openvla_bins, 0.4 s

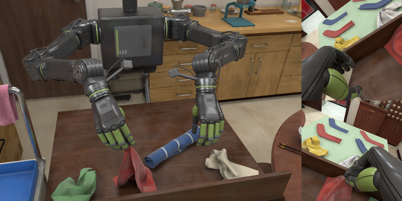R -58 111 731, 39 81 45, 21 40 -89, 0, tips 14 42 124, 22 49 125, 4 49 125, -13 47 122, -27 49 110. L 144 109 832, -14 85 51, -20 -53 82, 42, tips 15 -18 124, 21 -75 125, 4 -76 125, -13 -76 122, -28 -76 110. Base. Camera 1496, 1 -84 -54

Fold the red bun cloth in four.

123 94 121 110 126 137 0 128 128 128 128 128 128 128 128 128 128 128 128 128 128 128 137 112 142 123 116 146 117 128 129 128 128 128 128 128 128 128 128 128 128 128 128 128 128 128 128
